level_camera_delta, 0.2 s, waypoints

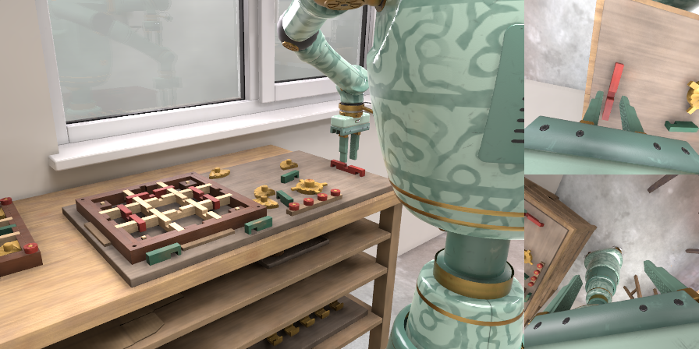R 539 134 1033, 0 100 0, 100 0 -2, 110. L 243 375 1228, 0 100 0, -79 0 -62, 30. Base. Camera 438, 0 33 94, 100 1 0

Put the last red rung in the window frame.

R500500500 L499513502500501500500
